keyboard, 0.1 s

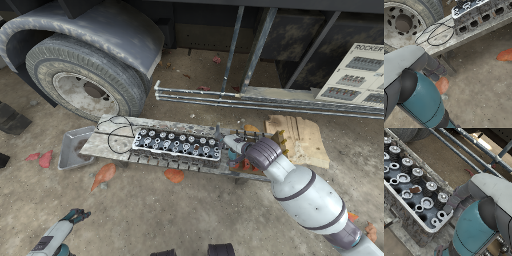R 164 662 301, -9 99 -5, -22 3 97, 67, tips 22 14 153, 33 101 155, 9 104 154. L -431 696 -18, 0 100 0, 10 0 -100, 119, tips 21 13 152, 30 -130 154, 6 -130 154. Base. Head -6 55. Camera 1189, 0 82 57, 100 0 0

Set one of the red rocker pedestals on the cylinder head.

R> d8 f1 w2 e4 l1 x12 middle 0 -1 0
